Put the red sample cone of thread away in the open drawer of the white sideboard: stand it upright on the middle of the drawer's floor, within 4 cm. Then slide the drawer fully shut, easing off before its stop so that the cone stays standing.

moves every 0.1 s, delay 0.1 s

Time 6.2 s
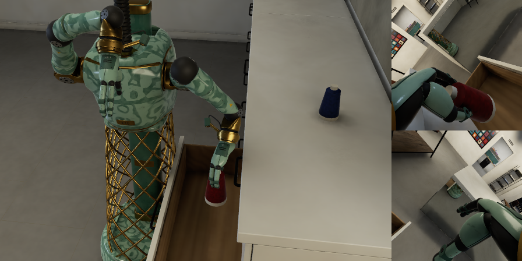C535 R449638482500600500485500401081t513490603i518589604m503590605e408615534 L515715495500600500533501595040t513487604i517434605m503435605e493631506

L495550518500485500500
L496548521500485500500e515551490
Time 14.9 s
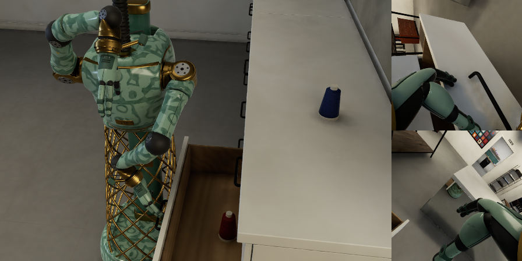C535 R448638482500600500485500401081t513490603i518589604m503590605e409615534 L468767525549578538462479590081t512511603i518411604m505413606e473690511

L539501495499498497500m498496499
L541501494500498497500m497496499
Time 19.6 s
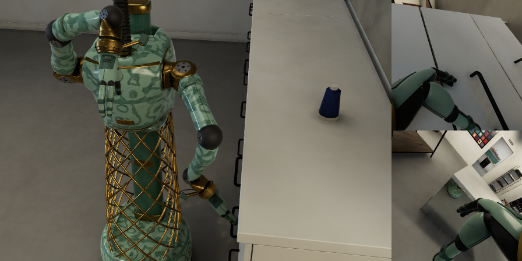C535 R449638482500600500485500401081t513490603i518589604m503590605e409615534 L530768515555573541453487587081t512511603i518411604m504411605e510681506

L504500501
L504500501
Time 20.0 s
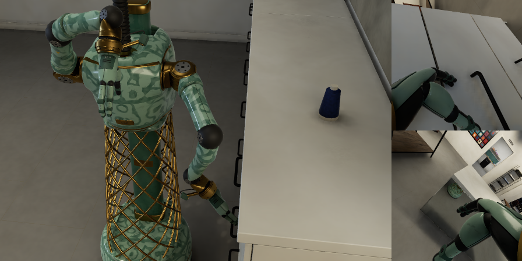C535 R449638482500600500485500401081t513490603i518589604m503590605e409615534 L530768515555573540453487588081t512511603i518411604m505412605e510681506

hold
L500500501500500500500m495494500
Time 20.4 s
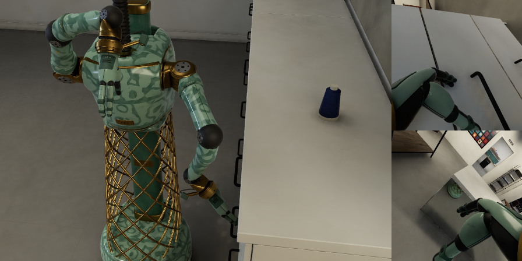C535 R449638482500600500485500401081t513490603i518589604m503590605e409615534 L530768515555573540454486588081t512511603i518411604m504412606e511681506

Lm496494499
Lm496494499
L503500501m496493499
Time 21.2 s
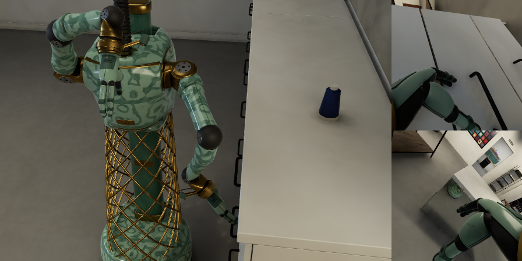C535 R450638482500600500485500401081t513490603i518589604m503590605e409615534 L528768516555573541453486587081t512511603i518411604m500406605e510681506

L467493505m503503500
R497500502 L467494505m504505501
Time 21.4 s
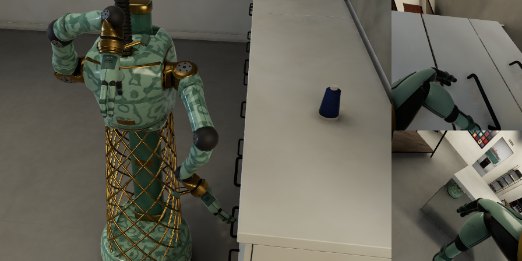C535 R450638482500600500485500401081t513490603i518589604m503590605e409615534 L522767517555573541453487587081t512511603i518411604m499405604e506682505

L472495504
L479497503
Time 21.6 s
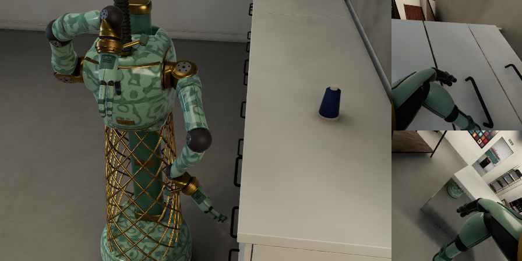C535 R449638482500600500485500401081t513490603i518589604m503590605e408615534 L515765518555573541453487587081t512511603i518411604m502409605e502682504

L486498503
L493499502
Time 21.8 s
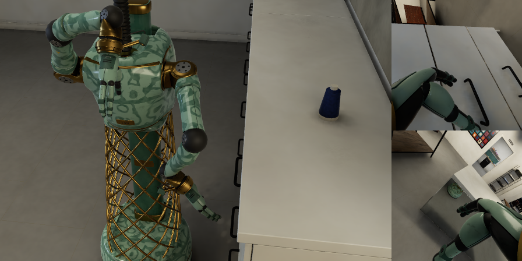C535 R449638482500600500485500401081t513490603i518589604m503590605e409615534 L511765518555573541453487587081t512511603i518411604m503410605e499682503

hold
hold
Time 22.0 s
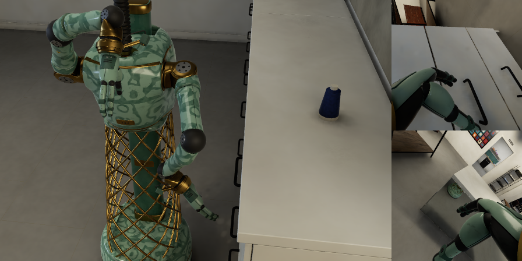C535 R449638482500600500485500401081t513490603i518589604m503590605e409615534 L510764518555573541453487587081t512511603i518411604m503410605e498683503

hold
hold
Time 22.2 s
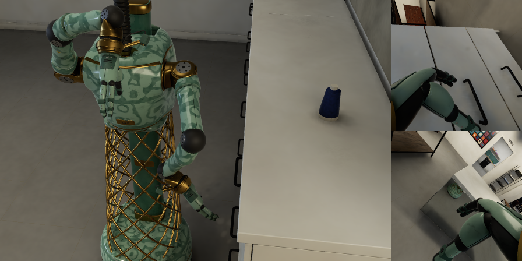C535 R449638482500600500485500401081t513490603i518589604m503590605e409615534 L510764518555573541453487587081t512511603i518411604m503410605e498683503

hold
hold
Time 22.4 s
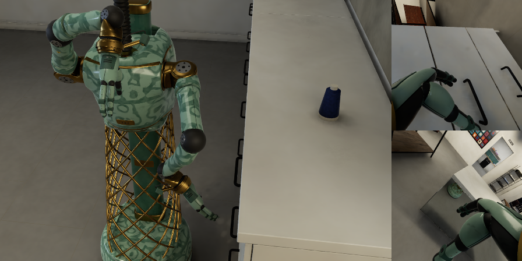C535 R449638482500600500485500401081t513490603i518589604m503590605e409615534 L510764518555573541453486587081t512511603i518411604m503410605e498683503

hold
hold
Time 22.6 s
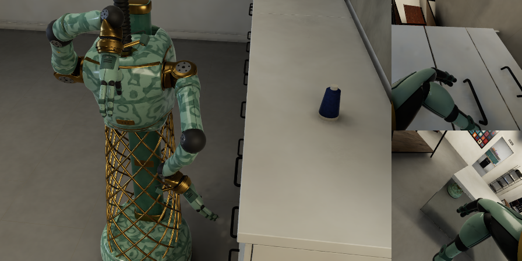C535 R449638482500600500485500401081t513490603i518589604m503590605e409615534 L510764518555573541453486587081t512511603i518411604m503410605e498683503

done
